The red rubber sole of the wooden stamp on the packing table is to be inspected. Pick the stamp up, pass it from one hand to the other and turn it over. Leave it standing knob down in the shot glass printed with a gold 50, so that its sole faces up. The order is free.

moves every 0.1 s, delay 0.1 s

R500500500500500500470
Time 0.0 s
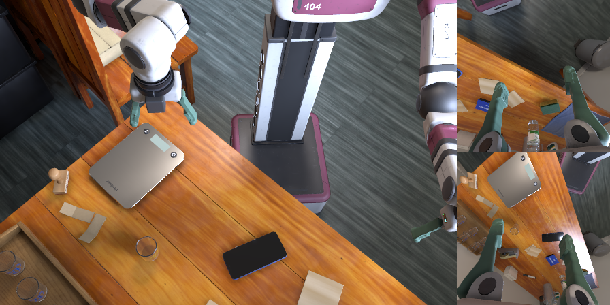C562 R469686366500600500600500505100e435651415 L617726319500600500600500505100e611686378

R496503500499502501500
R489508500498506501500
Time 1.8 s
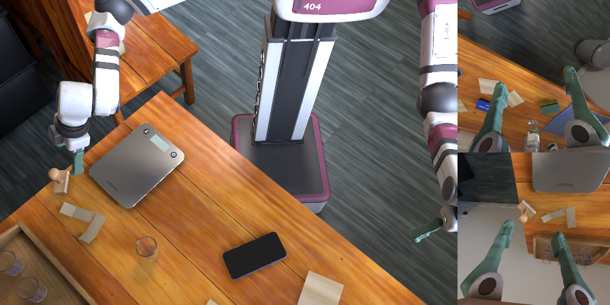C562 R405732366467594489548507413070e438675433 L616726319500600500600500505100e611686378

R477525500495521506500
R485520499495518505500
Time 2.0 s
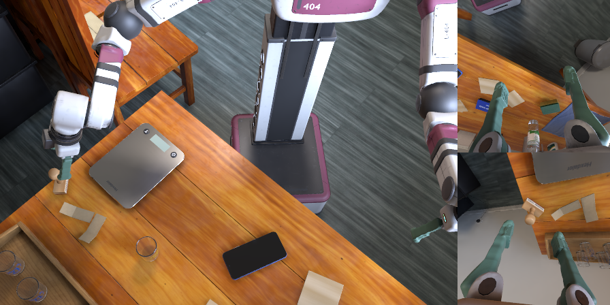C562 R398739367461592492532505405070e442683430 L616726319500600500600500505100e611686378

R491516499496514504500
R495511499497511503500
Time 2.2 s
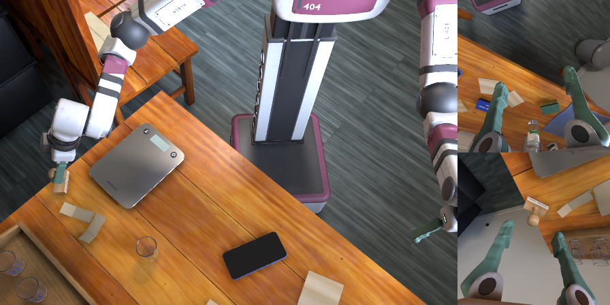C562 R395743367458590494520503402070e445687426 L617726319500600500600500505100e611686378

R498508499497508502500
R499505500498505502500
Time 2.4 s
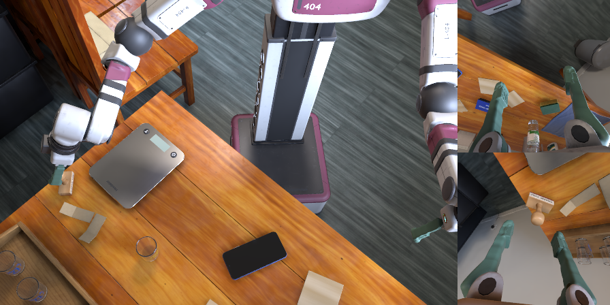C562 R394745367455589495513501401070e447690424 L617726319500600500600500505100e611686378

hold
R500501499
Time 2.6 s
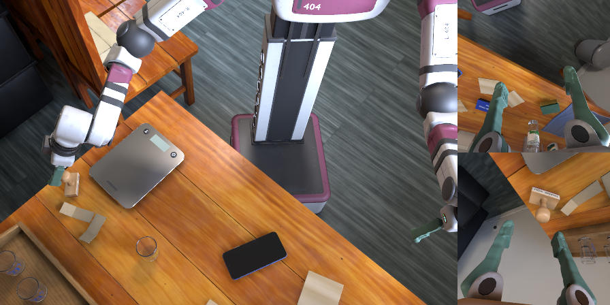C562 R394746367454589496510500400070e448691423 L616726319500600500600500505100e611686378

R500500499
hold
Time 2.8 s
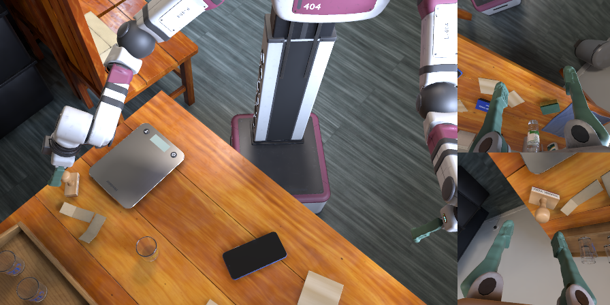C562 R394746367454589496510500400070e448691423 L617726319500600500600500505100e611686378

hold
R501501500500501500488
R506504499
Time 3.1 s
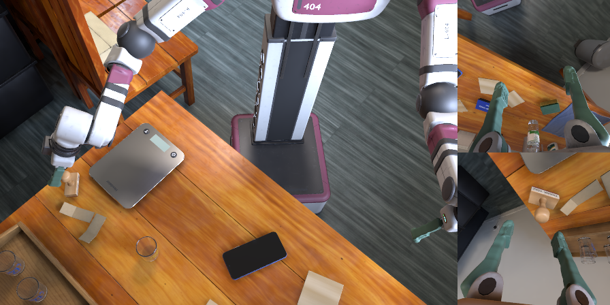C562 R394746366454589496510500400070e448691423 L616726319500600500600500505100e611686378

R511508497
R509516496
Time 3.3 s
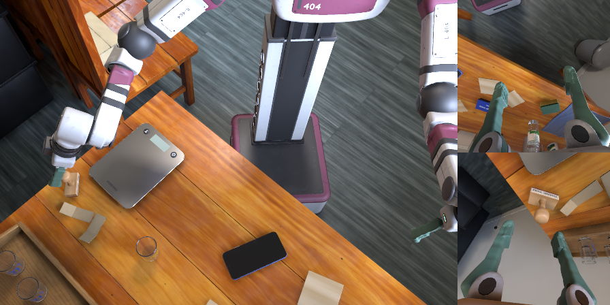C562 R395746366454589496509500400068e449692423 L616726319500600500600500505100e611686378

R504521495
R499520496
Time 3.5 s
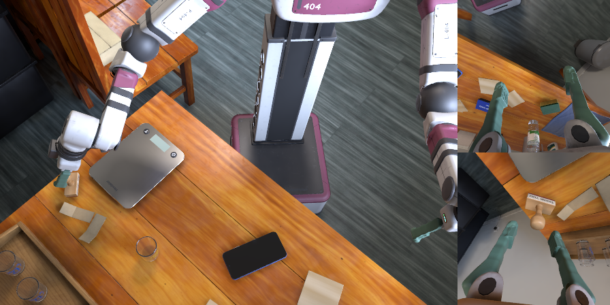C562 R397750366454589496509500400058e451694422 L617726319500600500600500505100e611686378

R496516499
R495511500
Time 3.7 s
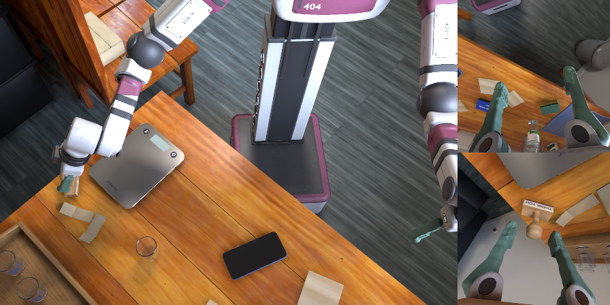C562 R397754365454589496509500400058e453696419 L617726319500600500600500505100e611686378

R497506500
R498502500
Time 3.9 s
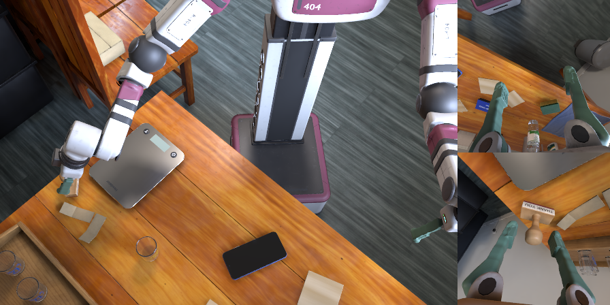C562 R396757365454589496509500400058e455696417 L616726319500600500600500505100e611686378

hold
R500500500
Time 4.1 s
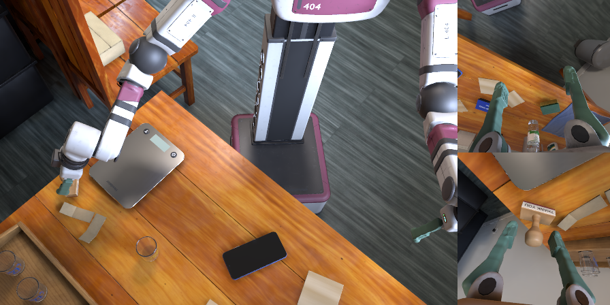C562 R395758365454589496509500400058e455696416 L616726319500600500600500505100e611686378

hold
R500500500500500500460
R500500500500500500460
R501500500500500500460
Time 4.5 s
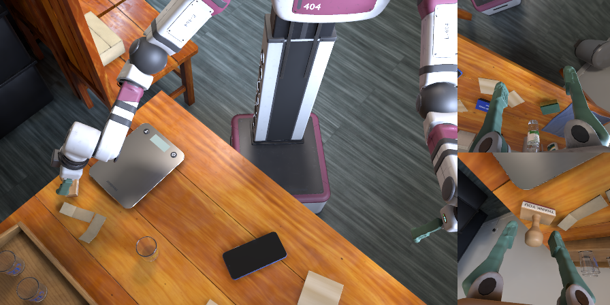C562 R395758364454589496509500400058e455696416 L616726319500600500600500505100e611686378

hold
R500499501500500500460
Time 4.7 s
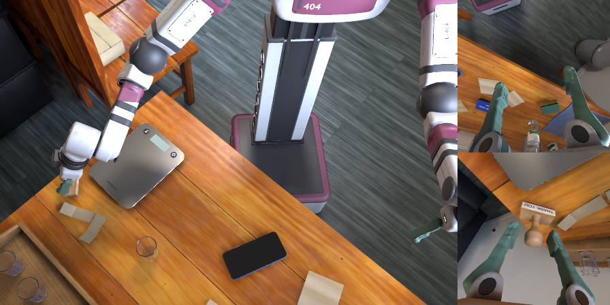C562 R395758364454589496509500400044e455697416 L617726319500600500600500505100e611686378

R500499501500500500460
R500500500500500500465
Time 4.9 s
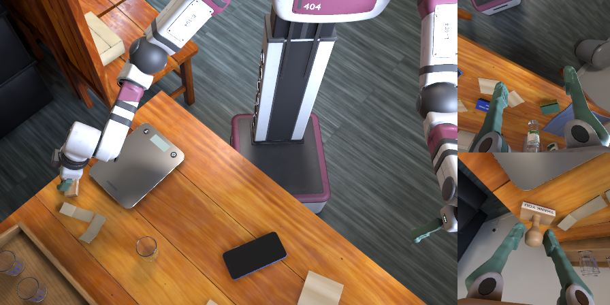C562 R395758365454589496509500400026e455697416 L617726319500600500600500505100e611686378

hold
hold
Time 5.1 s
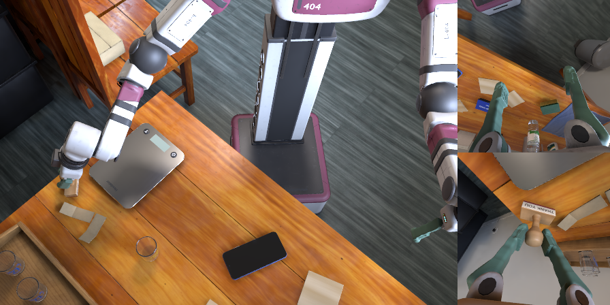C562 R395758365454589496509500400022e455697416 L617726319500600500600500505100e611686378

R500500500
hold
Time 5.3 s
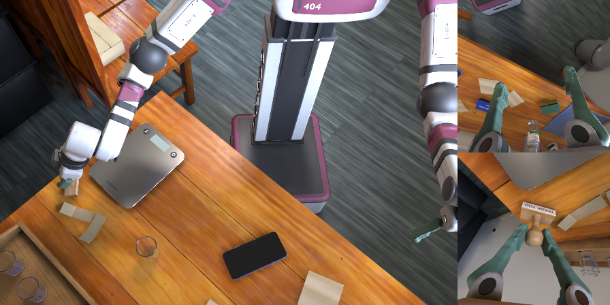C562 R395758365454589496509500400022e455697416 L617726319500600500600500505100e611686378

hold
hold
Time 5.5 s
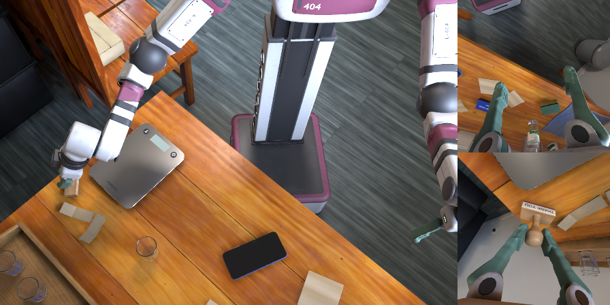C562 R395758365454589496509500400021e455697416 L617726319500600500600500505100e611686378

hold
R500490500 L495500500498504502500
R501479499 L489500500495509503500
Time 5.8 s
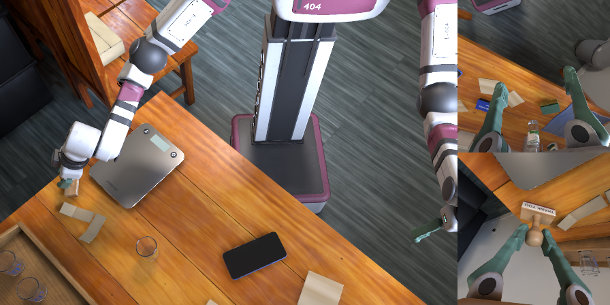C562 R395758365454589496509500400021e455697416 L617726319500600500600500505100e611686378

R505467499500500498500 L483500500493513505500
R510459498500500496500 L479500499492515506500
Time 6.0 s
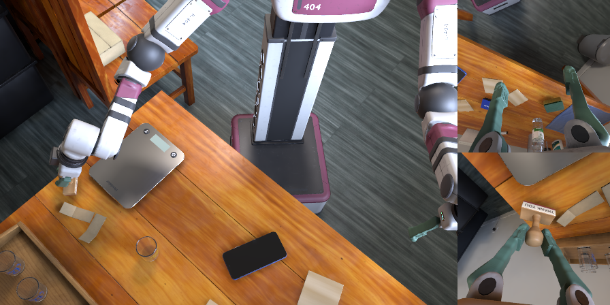C562 R396752364454589496509500400021e451694420 L613726319497600495600503496100e610690381

R517458495500500491500 L476500499491517506500
R525461492500500486500 L475501499491518507500
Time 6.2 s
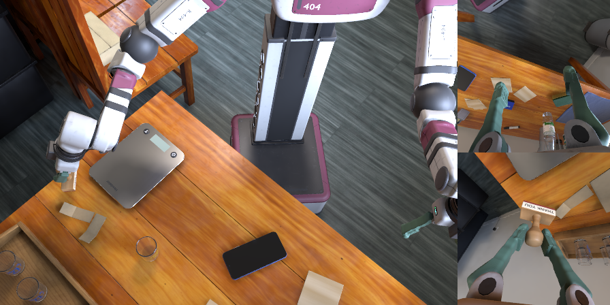C562 R397744364456590496509500400021e449691422 L610726319493599491599506487100e610691382

R536466488500500483500 L474501499491518507500
R546471485500500481500 L474500499491518507500
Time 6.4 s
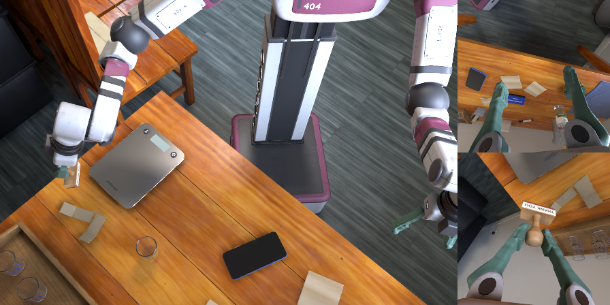C562 R403736362465593495509499400021e444685422 L604726319486598486596510472100e608694384

R554478482499500480500 L474500500491518507500
R558485480499499481500 L474499499491517507500
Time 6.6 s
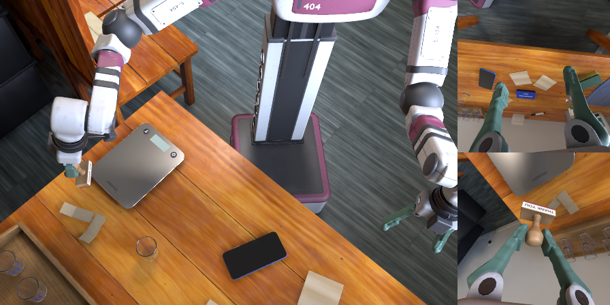C562 R412730359478597495509497400021e442681421 L598726318479596481590512459100e607696386

R560492480500499482500 L473499500491517507500
R561497479500500483500 L474499500490518508500
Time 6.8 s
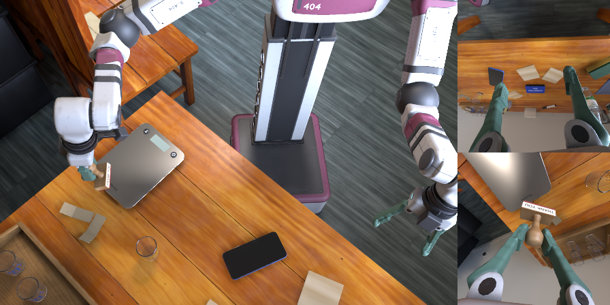C562 R425726355491599495509495401021e442679419 L592726318471593478583513446100e605697387

R561500478499500483500 L474500500491518508500
R561502479499500484500 L475500500491518507500
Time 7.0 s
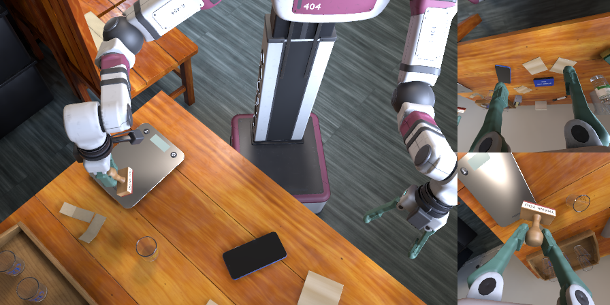C562 R438726351503600495508495401021e444682414 L586725318463590475574513434100e604699389

R561505480499500485500 L476500500491517507500
R560506480500500486500 L477500500491517507500
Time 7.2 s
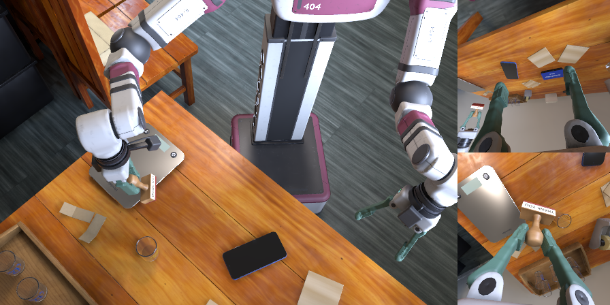C562 R454726345518598494508493401021e451688408 L579725318453585475561511421100e603699390

R560507479500499486500 L478501500491518507500
R559507480499499486500 L480501500491518507500
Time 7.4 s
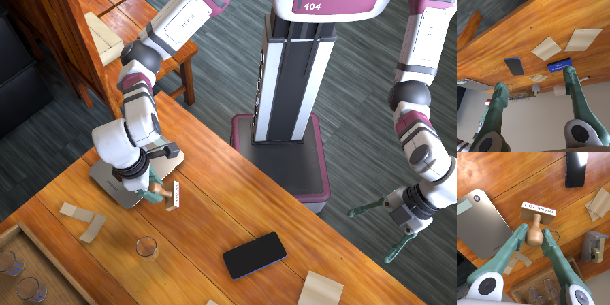C562 R468728341528596495507492401021e458693403 L574726318446581476549508413100e603699390

R559507480499500487500 L482501500491517507500
R559507480499500487500 L483501501490517507500
